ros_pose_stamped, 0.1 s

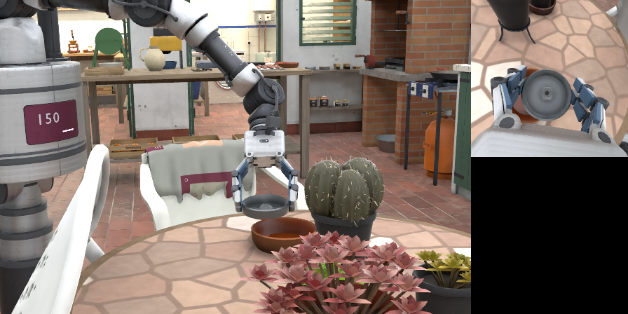R 675 114 827, 38 -56 -73, -83 -55 -1, 95. Camera 1318 -844 1169, -58 78 -21, 80 59 -2
pose: {position: {x: 0.6752, y: 0.1143, z: 0.8271}, orientation: {x: 0.820, y: -0.441, z: 0.324, w: 0.169}}
gripper: {position: 0.0950}

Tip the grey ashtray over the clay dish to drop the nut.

pose: {position: {x: 0.6843, y: 0.1369, z: 0.8282}, orientation: {x: 0.833, y: -0.478, z: 0.252, w: 0.119}}
gripper: {position: 0.0848}
